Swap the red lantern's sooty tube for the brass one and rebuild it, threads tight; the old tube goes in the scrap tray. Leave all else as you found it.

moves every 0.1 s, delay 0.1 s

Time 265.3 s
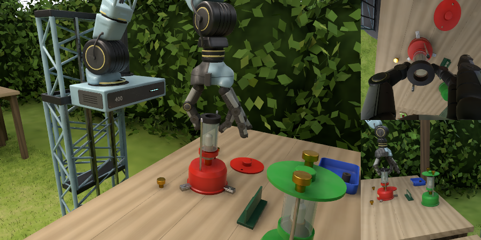C518 R520559419501600500596499471044t500465676i530602674m500532678r470596676e472404482

R500505500
R499505500
R500504500
R500502500
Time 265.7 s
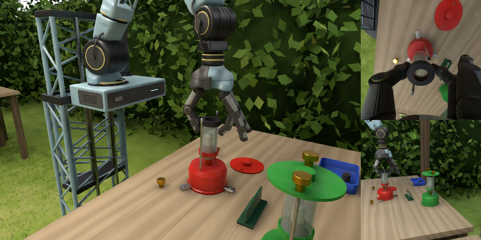C518 R520561419500600500596500471044t500465676i530602674m500532678r470596676e474405480

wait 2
Rt500506499i500503498m500491498
R500499500t500499500i500501500m500499500
Rm500501500
R500499500
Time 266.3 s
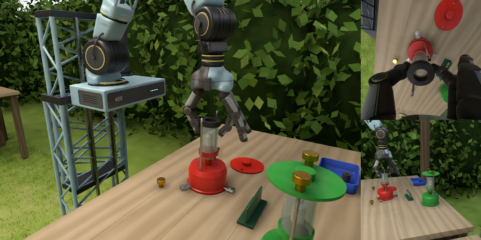C518 R520561419501600500596499471046t500464676i530602674m500533678r470596676e474405480

Rt500499500i500500501m500501500
Ri500500501m500501500r500502499
Rt500495500i500505497m500505500r500507497
Rt500491500i500513492m500508500r500517490
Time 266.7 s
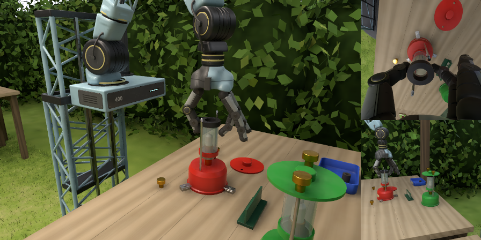C518 R520561419501600500596499471049t500462676i530600675m500534678r470596676e474405480

Rt500490500i500517488m500509500r500516490
Rt500494500i500511492r500514490
Ri500506495m500504500r500513490
R500499500i500505495r500510492
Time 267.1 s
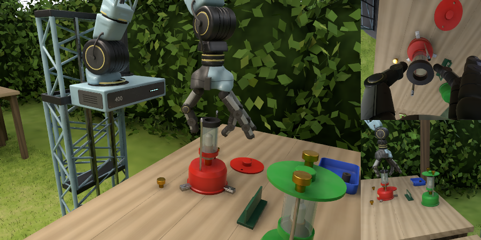C518 R520561419501600500596499471066t500453676i530616665m500543678r470613666e474405480

R500494500i500507494r500507494
R500487500i500507494
R500479500i500505496
R499473501r500501499
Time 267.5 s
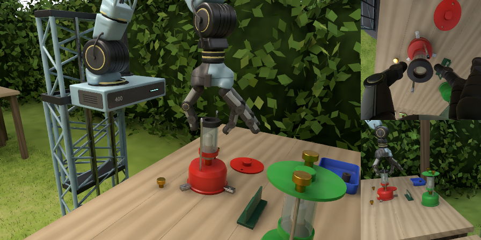C518 R520558419501600500596499471068t500453676i530623659m500545678r470623658e472404482

R500473500
R500476500
R500482500
R500488500
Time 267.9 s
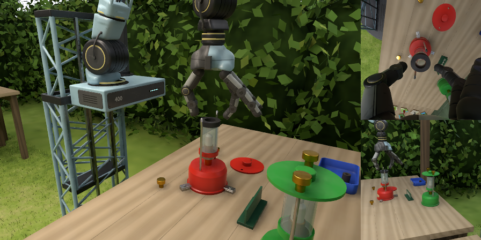C518 R520547419501600500596499471069t500453676i530625657m500545678r470624657e465401486

R500494500
hold
hold
hold
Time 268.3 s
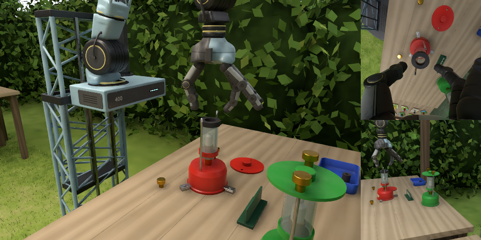C518 R520544419501600500596499471069t500453676i530625657m500545678r470624657e463400487

Rt500497501m500502501
Rt500486504m500513503
Rt500470504m500529503
Rt500460499m500538499
Rt500467496m500531497
Rt500482496
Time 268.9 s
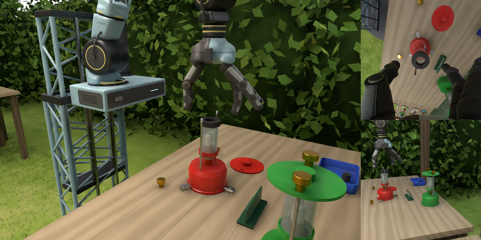C518 R520544419501600500596499471124t500426680i530625657m500573682r470624657e463400487

Rt500492497m500507498
hold
Rt500498499
R502502501t500503500m500497500
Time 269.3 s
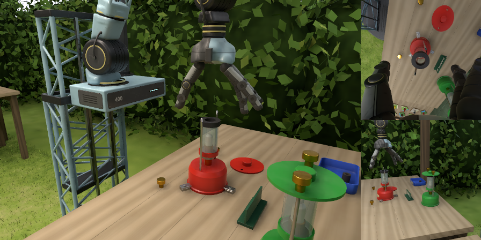C518 R520544419501600500596499471152t500408676i530625657m500590678r470624657e463400487

R506506504t500507500m500493500
R512513509t500509500m500491500
R519521515t500510499m500490499
R524528519t500509499m500490499
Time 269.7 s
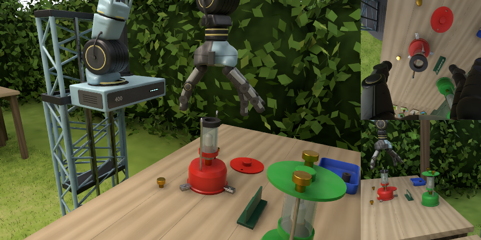C518 R523547421501600500596499471145t500415677i530625657m500583679r470624657e466401486

R528533522t500508500m500490500
R530534523t500507500m500490500
R530535524500500500500t500506500m500489500
R530536523t500507500m500489500e536519503
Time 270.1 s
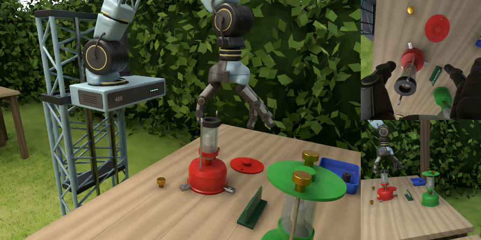C518 R533558429500600500596500471125t500424676i530625657m500572678r470624657e479406485

R530536523t500507499m500489500e536520503
R529536523t500508499m500489500
R527537522t500508500m500489500
R524536519t500508500m500489498
